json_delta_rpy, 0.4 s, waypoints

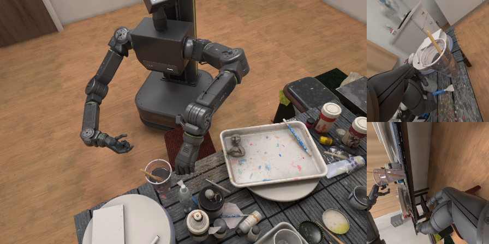R 567 30 -16, -39 79 47, 39 61 -69, 28, tips 13 12 105, 12 67 105, 5 37 62, -9 34 55, -18 33 50. L 667 345 101, 5 10 -99, -98 21 -2, 9, tips 14 -24 90, 15 -55 91, 5 -36 63, -8 -34 56, -18 -33 50. Camera 1023 529 859, -56 -27 -78, -35 93 -8

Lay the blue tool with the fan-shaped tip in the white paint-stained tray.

{"right": {"thumb": {"thumb_x": 0.1, "thumb_y": -0.2, "thumb_z": 0.0}, "index": {"index_x": 0.0, "index_y": 0.4, "index_z": 0.0}, "middle": {"middle_x": 0.0, "middle_y": -0.1, "middle_z": -0.6}, "ring": {"ring_x": -0.1, "ring_y": 0.0, "ring_z": -0.9}, "little": {"little_x": 0.2, "little_y": 0.0, "little_z": 0.1}}, "left": {"position": {"x": 8.3, "y": -2.1, "z": -26.0}, "rotation": {"roll": -0.1, "pitch": 0.2, "yaw": -0.3}, "thumb": {"thumb_x": -0.1, "thumb_y": 0.3, "thumb_z": 0.4}, "index": {"index_x": -0.1, "index_y": 0.0, "index_z": -0.1}, "middle": {"middle_x": -0.1, "middle_y": 0.0, "middle_z": 0.1}, "ring": {"ring_x": 0.0, "ring_y": 0.0, "ring_z": 0.3}, "little": {"little_x": 0.3, "little_y": 0.0, "little_z": 0.2}}}
